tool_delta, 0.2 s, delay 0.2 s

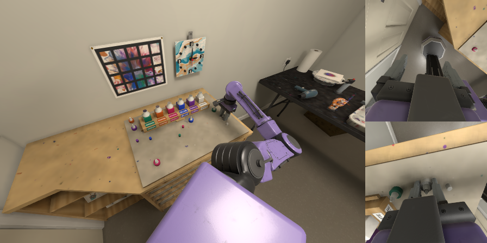R 265 570 548, 0 100 0, 47 0 -88, 31. L -368 250 -46, 0 100 0, 62 0 79, 94. Base. Head -52 48. Camera 1479, 0 75 66, 100 0 0

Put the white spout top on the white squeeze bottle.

R498499477500500477490 L500500500
